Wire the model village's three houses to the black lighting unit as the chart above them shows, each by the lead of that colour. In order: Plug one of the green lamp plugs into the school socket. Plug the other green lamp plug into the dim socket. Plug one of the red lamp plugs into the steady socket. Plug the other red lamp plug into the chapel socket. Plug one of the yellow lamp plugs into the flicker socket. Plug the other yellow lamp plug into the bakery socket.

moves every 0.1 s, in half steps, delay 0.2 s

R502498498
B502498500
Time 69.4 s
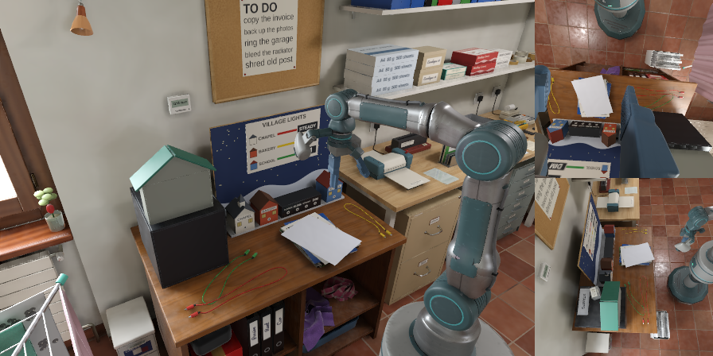C530 R556647490500600501405500468090e620583421

B508493500
B517485500
B527478500
B535471500
B541465500
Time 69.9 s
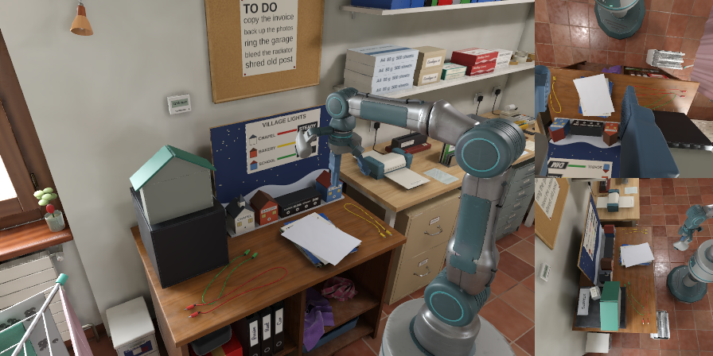C530 R559647497500600501405500468090e623583428

B547460499
B551457499
B554455499
B555454500
B555454500
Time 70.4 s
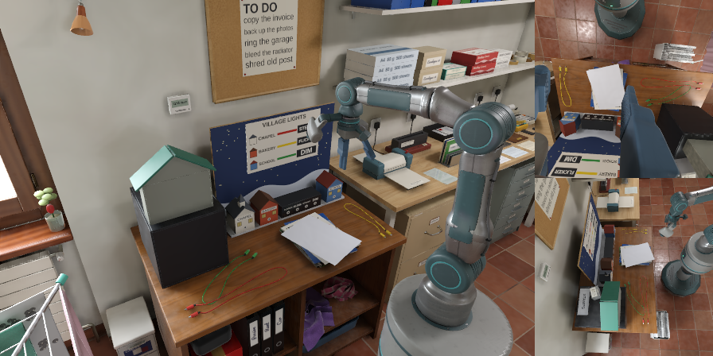C530 R569647524500600501405500468090e632583451

B552456500
B548459500
B543463500
B537469499
B529476499
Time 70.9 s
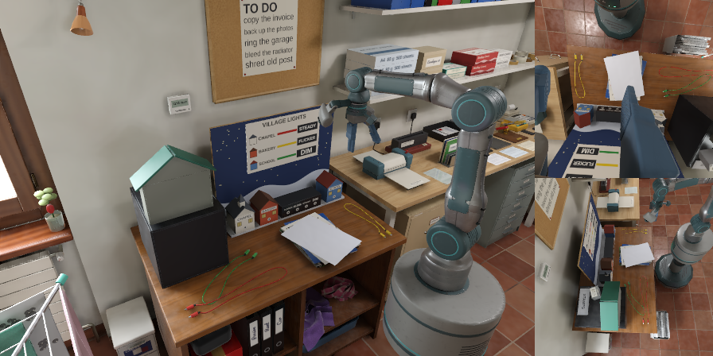C530 R582647556500600500405500468090e645583483

B520483500
B511490500
hold
hold
hold
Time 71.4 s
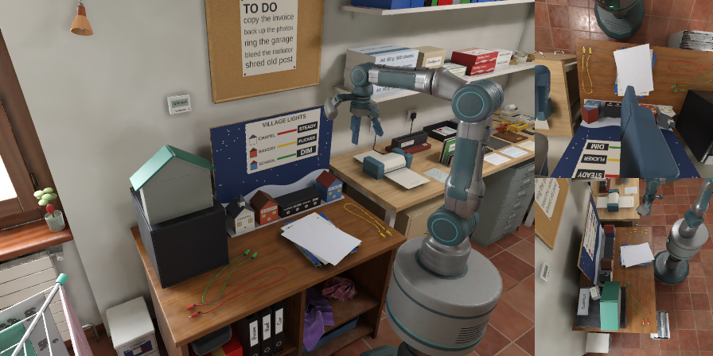C530 R587647569500600500405500468090e651583499

hold
hold
hold
hold
R492506497500502500460
R479518494500506502460
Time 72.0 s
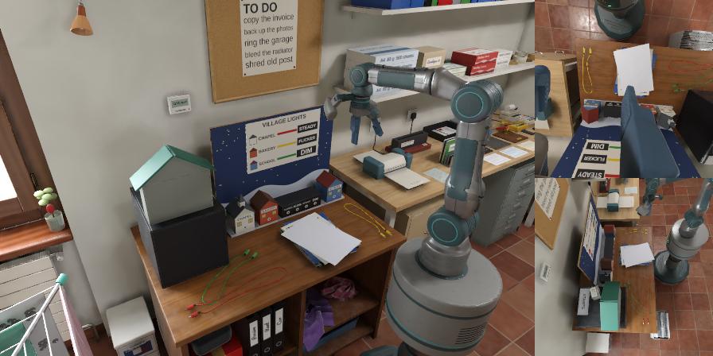C530 R587647569500600501405500468090e651583499

R457540490498510504460
R438558484499514506500
R420574482499518506466
R409584479499522508500
R403588480499524510500
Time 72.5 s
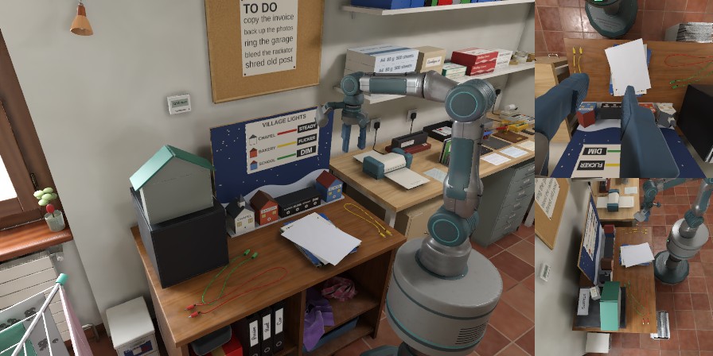C530 R577656567498600500403498476050e648584502

R403590478499524510500
R405588480501522510500
R405588480501522510500
R403588480501522510500
R403590480501522510500
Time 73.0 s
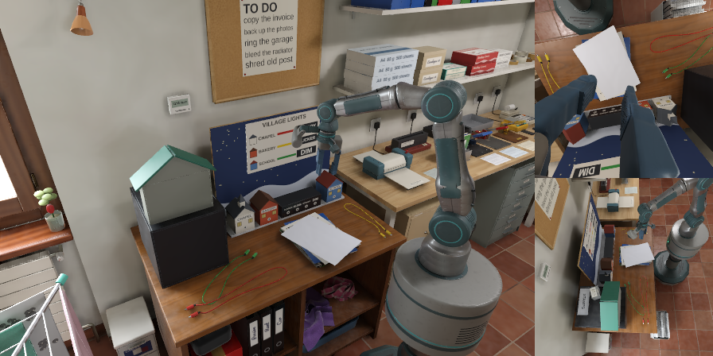C530 R552679563491600500400491496040e634587510

R404590482501524512500
R404588482501524512500
R404586482501522512500
R404588482503522510500
R404588482503522510500
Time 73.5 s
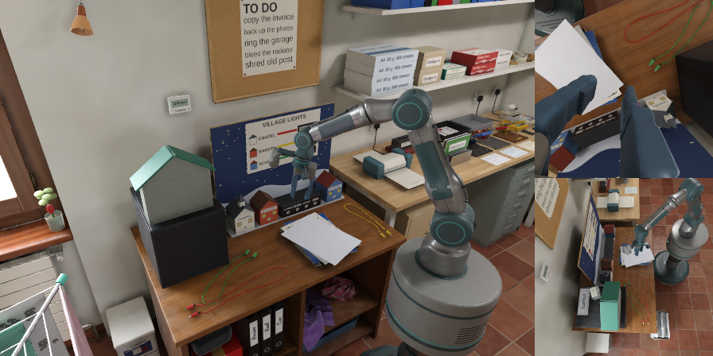C530 R527703558484599503403484516040e614595516

R404588482503524512500
R404588482503524512500
R404588482505522510500
R404588484505522510500
R406588486505522510500
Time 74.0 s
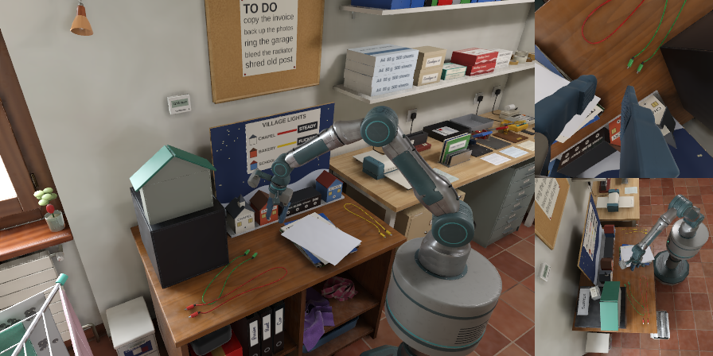C530 R499728553478597509410476536040e588614519

R415590497505522512500
R426592508505522510500
R446588522505518508500
R463578530503512508500
R479556528503508506500
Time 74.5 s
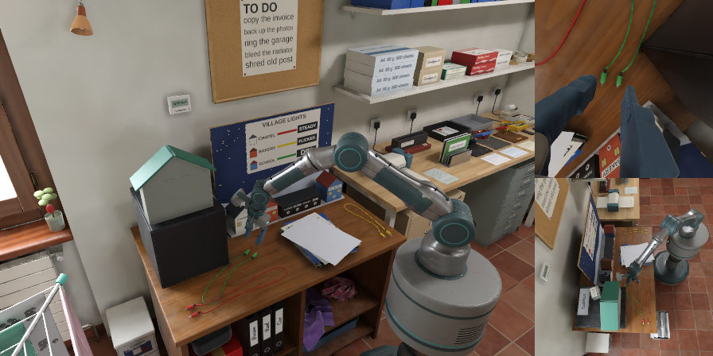C530 R480750553475596516419470550040e573632519

R488534519
R495512509
hold
hold
hold
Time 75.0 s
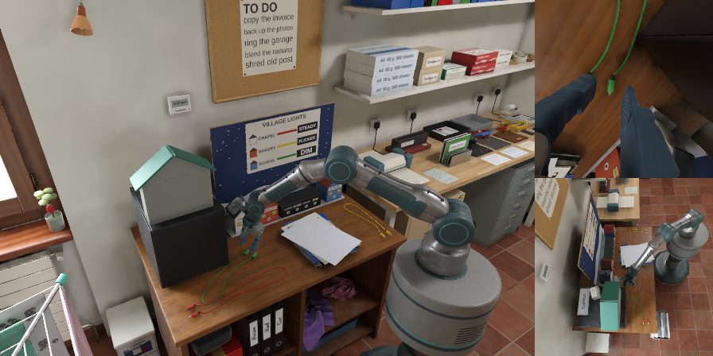C530 R475761558474595519422468554040e567645522

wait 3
R504494500
R506492499
hold
hold
R502498498
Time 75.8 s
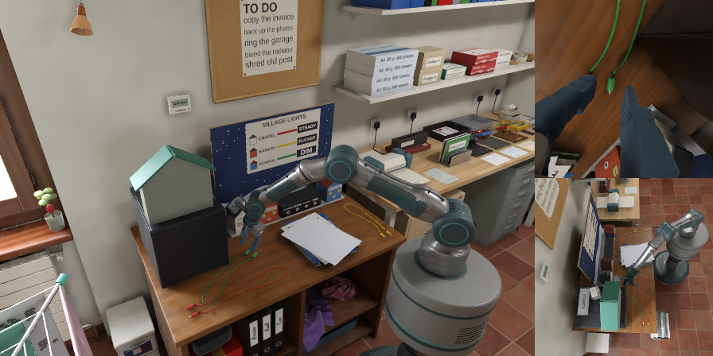C530 R476760558474595519422468554040e568644522

hold
R502508498500498500475
R500528496500492502500
R498550496500488502500
R497558494500486500500
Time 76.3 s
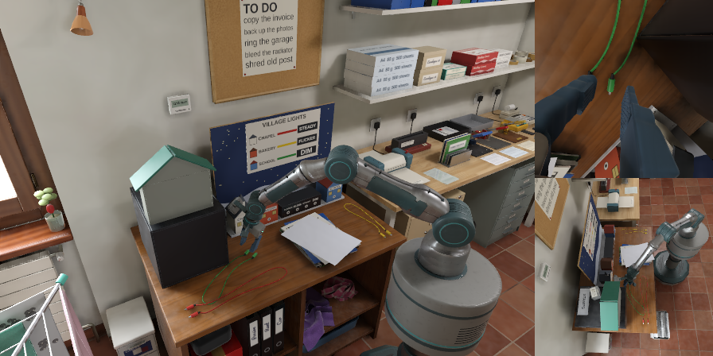C530 R476762558473595518422468553039e567645522

R498546496500490500500
R502522496500494500500
hold
hold
R502498500
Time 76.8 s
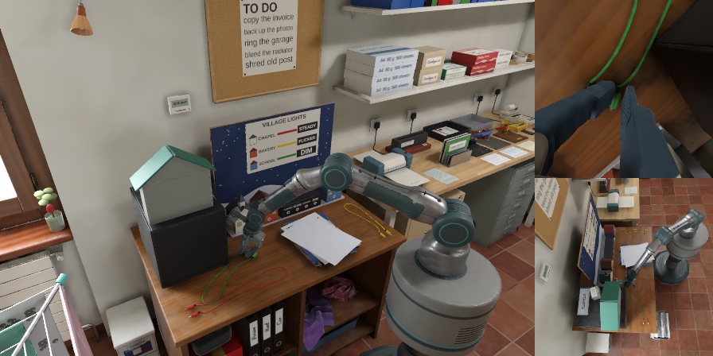C530 R475773557472595516417468546015e565653523

hold
R502502500
R502504500
R502506500
R502506500500500502500
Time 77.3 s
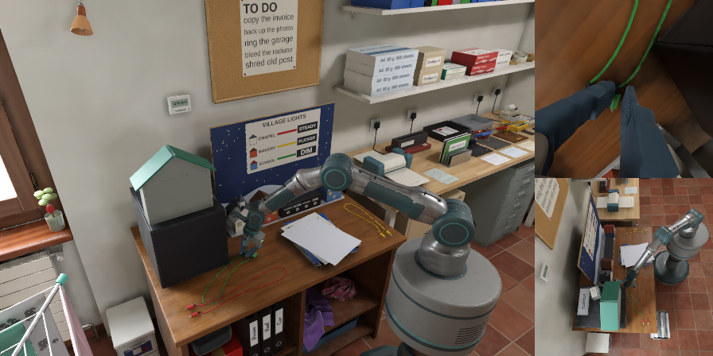C530 R475773557472595516417468546015e565653523

R502506498
R504506498
R502506498
R502506500
R502508500
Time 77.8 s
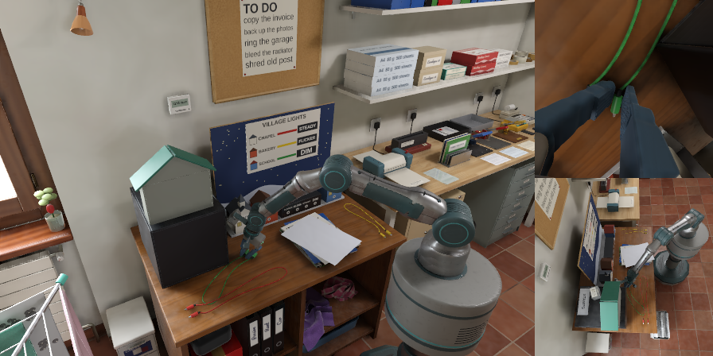C530 R475776557471594516418467546014e564655523

R502496500
hold
hold
hold
hold
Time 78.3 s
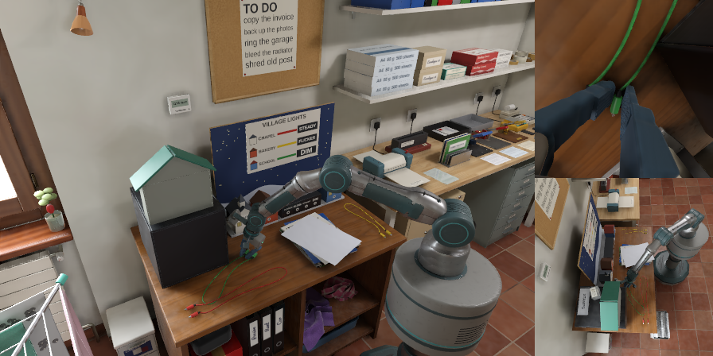C530 R475776557471594516417467546014e564655523

hold
R502500500
R502504500
R502504500500500502500
R502506500502500504500
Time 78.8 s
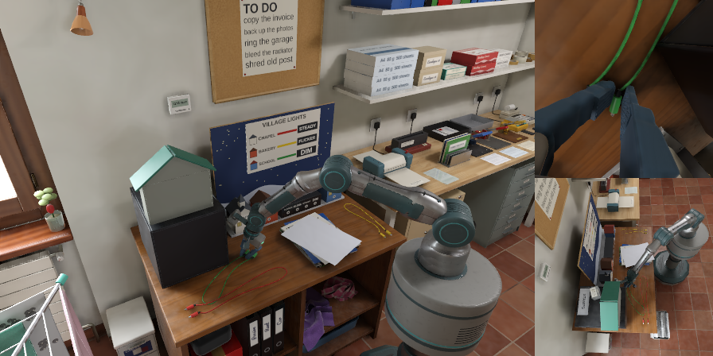C530 R475776557471594516418467546014e564655523

R502506500502500504500
R502506500502500504486
R502506500500500502500
hold
hold
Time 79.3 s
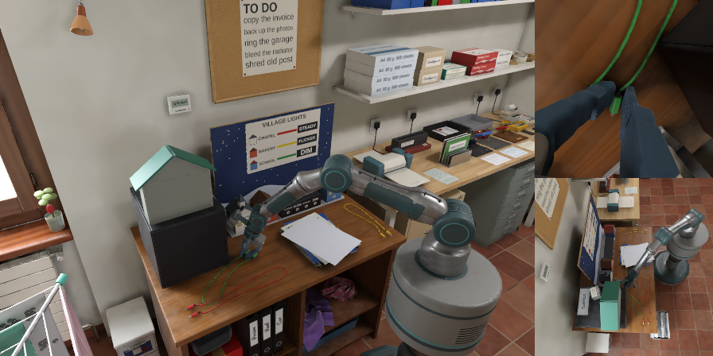C530 R475776557469594517418465546014e564655523

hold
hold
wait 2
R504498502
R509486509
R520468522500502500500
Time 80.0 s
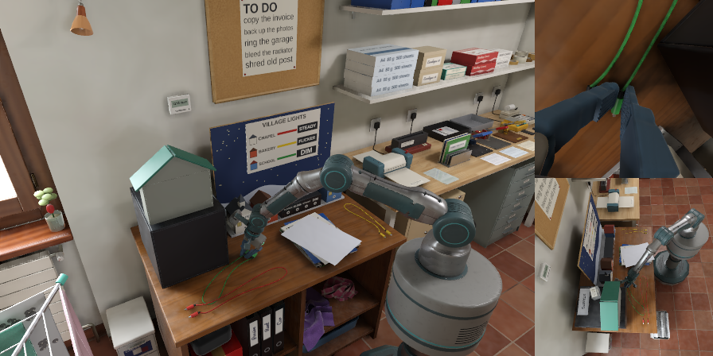C530 R475776557469594517418465546009e564654523

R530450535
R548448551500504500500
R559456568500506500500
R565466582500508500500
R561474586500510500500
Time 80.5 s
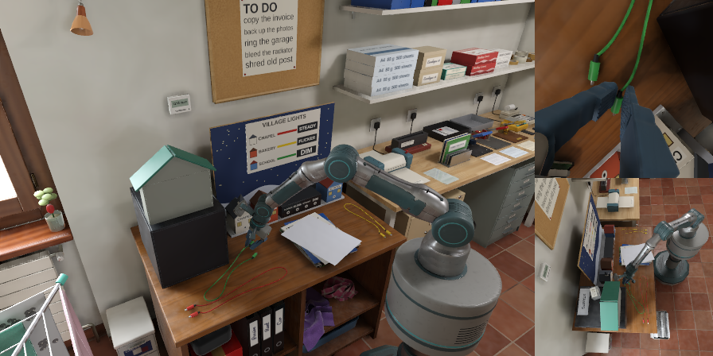C530 R482768566469593518419464547011e568646527

R560482588500512500500
R556486593502514500500
R558492592502516500500
R560492590500516500500
R571492581500512500500
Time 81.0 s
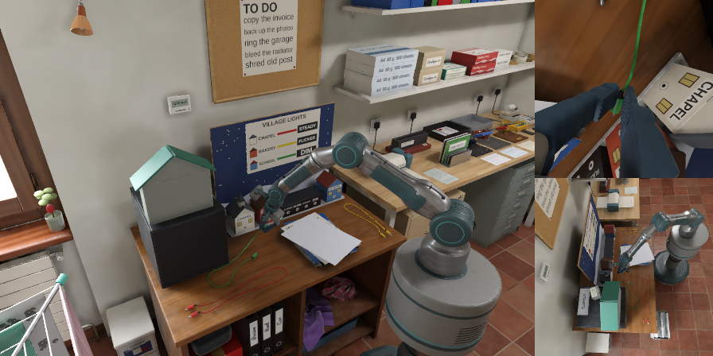C530 R497763589471593521425464555009e577640538

R580494574502510500500
R586496567
R589496563500504500500
R595496558
R596496556500502500500
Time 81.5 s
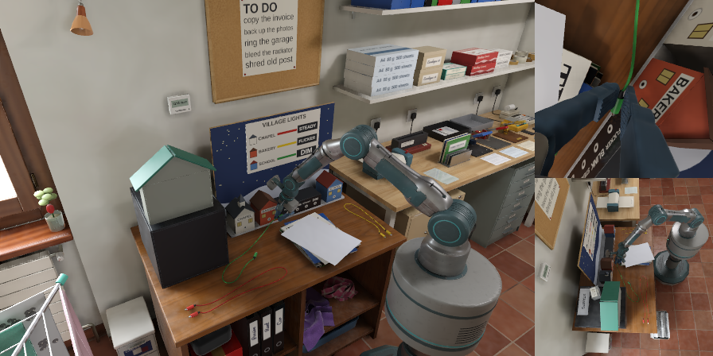C530 R518763610472593524430464562009e588636551

R596496554
R596496554502500500500
R598496554
R598498552502498500500
R596498548502492502500
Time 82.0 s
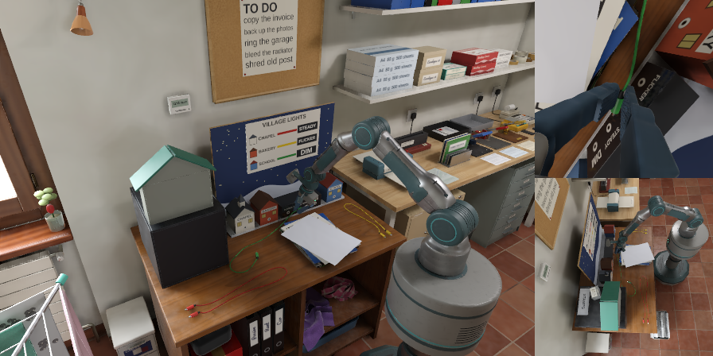C530 R539762623472593524430463562009e598632558

R593498540502480502500
R586498529502468504500
R576500518502456504500
R572500515503450506500
R570502513503448508500
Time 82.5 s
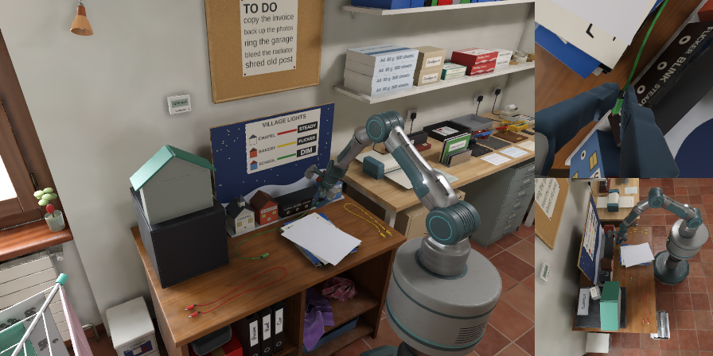C530 R562763634467592521422461549009e612630567

R570502515501446508500
R566504519501444506500
R559506524500442504500
R551512527500442504500
R547512529500442504500
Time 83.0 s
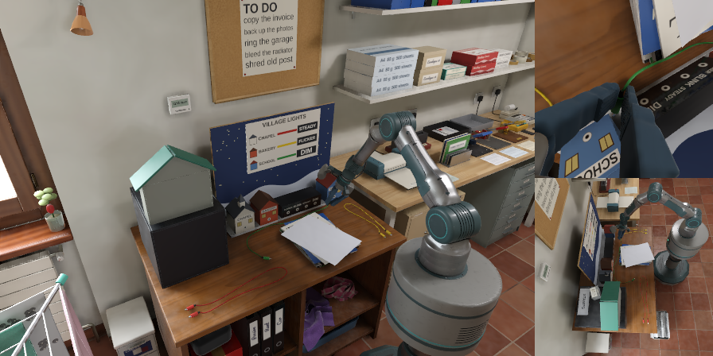C530 R579764639456590504410456508008e627633576

R548512531500444504500
R541510528500450504500
R535510522500458502500
R524506516500470502500
R515502508500480502500
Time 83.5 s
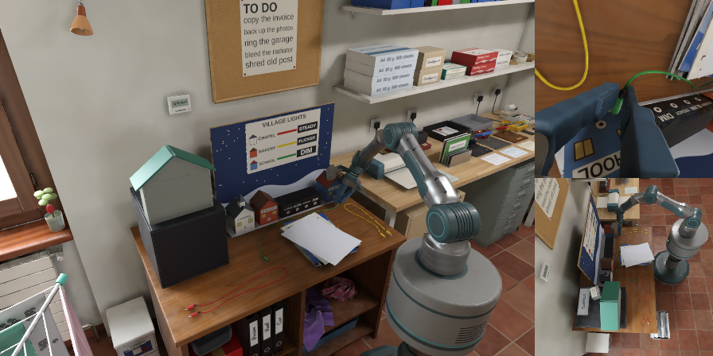C530 R591767646457588483419453466008e635647586

R508500503
hold
hold
hold
hold
hold
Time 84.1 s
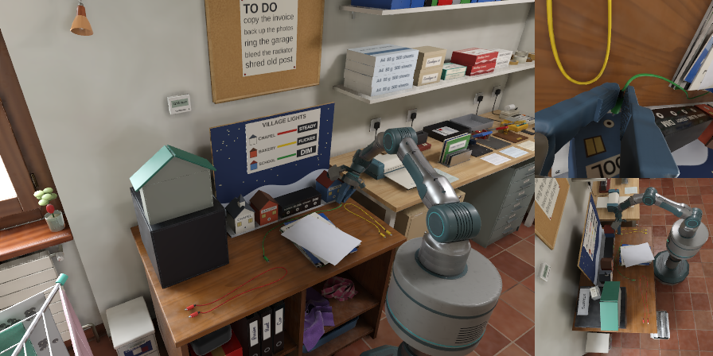C530 R594768648458588478424453456008e637654588

R498496496
R496496496
R498498496502498500500
R500498498
R500498498500500500500
R500496498
hold
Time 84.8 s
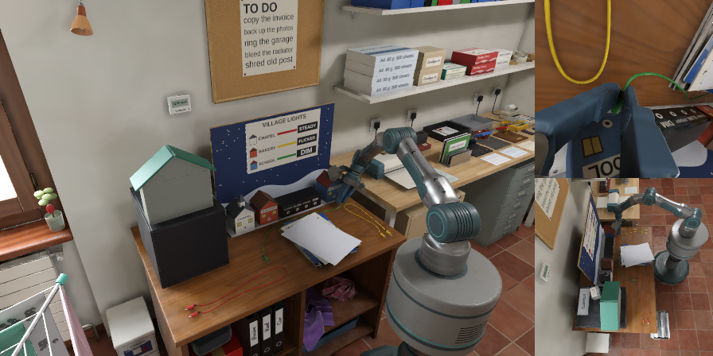C530 R593768648459588478424453455008e636654588

R502498502
R505500508
R503500512
R499498512
R497498508
R495496507
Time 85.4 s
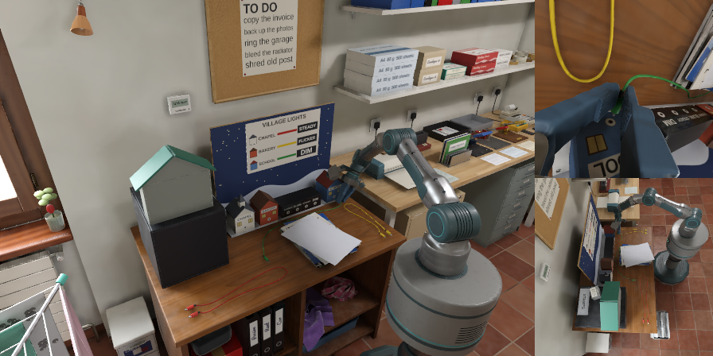C530 R594769650458588478424453456008e636656589

R493496507
R493496509
R493498509
R493498511
R493498509
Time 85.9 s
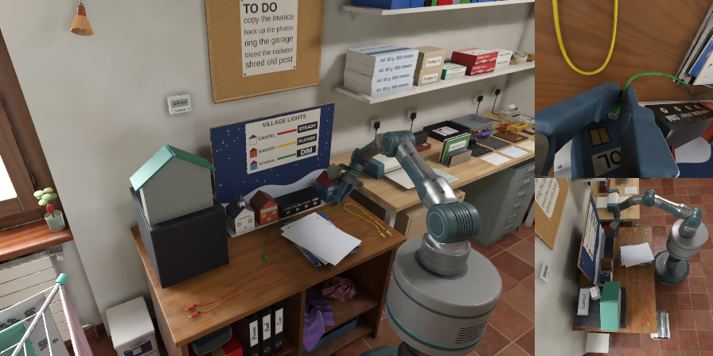C530 R592768652459588477424453456008e636659590

hold
hold
R496498502
R498498500502500500512
R498498498
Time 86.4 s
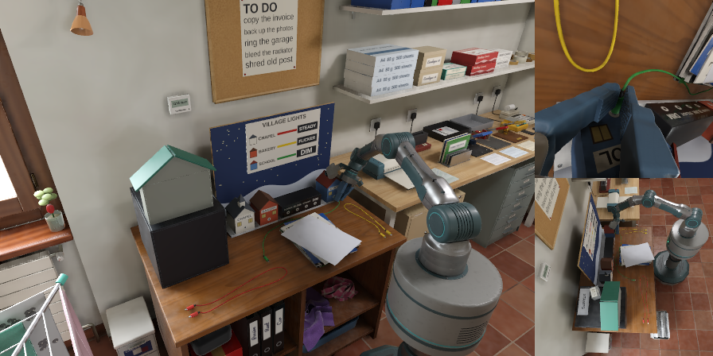C530 R592768653459588477424453456008e636660590

hold
hold
R500498496
R497498494
R495502494500500500494
